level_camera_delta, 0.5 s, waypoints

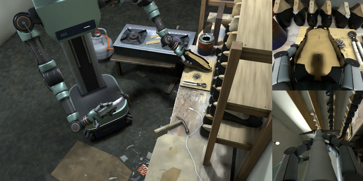R -239 1055 835, 88 -37 29, 35 93 11, 18, tips 0 -17 145, 12 20 146, -12 18 147. L 281 1204 1328, 73 64 -25, -32 0 -95, 56, tips 0 36 145, 12 -40 146, -12 -34 146. Camera 1281, -7 75 66, 100 10 0

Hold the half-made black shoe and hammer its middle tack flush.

R500499500500500499485t500521489i500481493m500480492 L494461492498500493486t500475493i500520497m500521495
